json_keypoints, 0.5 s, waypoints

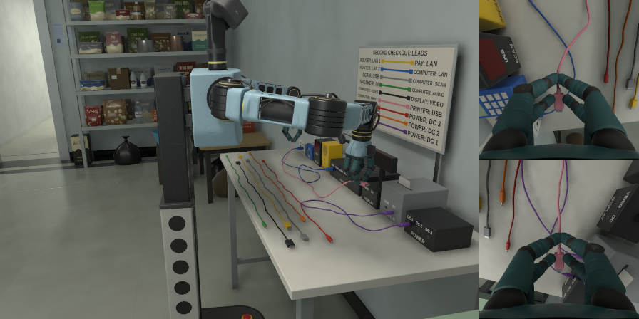R 482 -156 142, -3 4 -100, 90 44 -1, 0, tips 19 -2 131, 19 7 132, -19 13 131, -19 -13 131. L 418 493 123, -1 -4 -100, -100 7 1, 0, tips 18 3 131, 19 -6 132, -19 -13 130, -19 13 130. Base. Camera 16 -1264 560, 8 95 -29, 100 -9 -3
{"right": {"points": [485.8, -161.6, 261.3, 473.4, -160.7, 141.6, 491.3, -151.8, 141.4], "thumb": [18.9, -2.0, 130.5], "index": [18.6, 6.6, 132.3], "middle": [-18.6, 13.0, 130.7], "ring": [-18.6, -12.9, 130.5]}, "left": {"points": [419.5, 497.7, 242.6, 408.3, 493.8, 122.8, 428.3, 492.3, 122.7], "thumb": [18.2, 2.7, 130.9], "index": [18.6, -6.4, 131.8], "middle": [-18.6, -13.3, 130.3], "ring": [-18.6, 12.7, 130.2]}, "base": [0.0, 0.0, 0.000]}

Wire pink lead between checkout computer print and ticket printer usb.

{"right": {"points": [489.8, -164.8, 224.6, 479.2, -170.1, 104.8, 490.8, -153.2, 104.7], "thumb": [18.8, 28.1, 107.2], "index": [18.6, -38.6, 91.2], "middle": [-18.6, -30.1, 95.8], "ring": [-18.6, 29.8, 96.7]}, "left": {"points": [443.4, 317.2, 222.3, 431.8, 319.2, 102.5, 447.9, 307.3, 102.4], "thumb": [18.2, -28.0, 107.3], "index": [18.6, 37.3, 91.9], "middle": [-18.6, 28.7, 97.4], "ring": [-18.6, -29.1, 97.5]}}
